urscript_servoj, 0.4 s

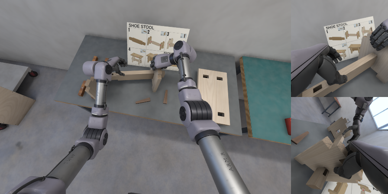R joints 56 -10 37 42 -80 -104, 675 -15 176, 31 22 -93, -24 96 15, 18, tips 15 29 124, 22 62 126, 5 62 125, -12 63 122, -31 63 109. L joints 25 2 90 23 -72 10, 632 192 189, 7 -45 -89, -100 -1 -7, 50, tips 15 -14 124, 23 -80 125, 5 -79 125, -14 -79 122, -35 -80 109. Torso joints 524. Base. Camera 215 7 831, 36 4 -93, 11 -99 0
servoj([0.9784, -0.1803, 0.6522, 0.7318, -1.4019, -1.8121]) # right
rq_move(207) # right
set_thumb([0.015, 0.029, 0.124]) # right
set_index([0.022, 0.062, 0.126]) # right
set_middle([0.005, 0.062, 0.125]) # right
set_ring([-0.012, 0.063, 0.122]) # right
set_little([-0.031, 0.063, 0.109]) # right
servoj([0.4369, 0.0264, 1.5694, 0.4043, -1.2539, 0.1805]) # left
rq_move(121) # left
set_thumb([0.015, -0.014, 0.124]) # left
set_index([0.023, -0.080, 0.125]) # left
set_middle([0.005, -0.079, 0.125]) # left
set_ring([-0.014, -0.079, 0.122]) # left
set_little([-0.035, -0.080, 0.109]) # left
set_torso([0.524])
set_base([0.000, 0.000, 0.0000])

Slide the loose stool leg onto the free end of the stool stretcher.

servoj([0.9790, -0.1769, 0.6466, 0.7342, -1.4003, -1.8129]) # right
rq_move(246) # right
set_thumb([0.018, 0.060, 0.112]) # right
set_index([0.021, 0.043, 0.118]) # right
set_middle([0.005, 0.053, 0.121]) # right
set_ring([-0.013, 0.059, 0.121]) # right
set_little([-0.032, 0.060, 0.109]) # right
servoj([0.4591, 0.1392, 1.6243, 0.5958, -1.3608, -0.0899]) # left
set_index([0.024, -0.080, 0.125]) # left
set_ring([-0.014, -0.080, 0.122]) # left
set_base([0.000, 0.000, -0.0001])
